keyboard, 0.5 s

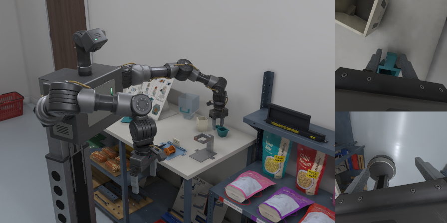R -84 749 1097, 0 100 0, -47 0 -88, 110. L 308 995 2038, -1 100 0, 89 1 46, 44. Base. Camera 1854, 0 40 92, 100 0 0

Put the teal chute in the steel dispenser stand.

L> d1 s1 x44
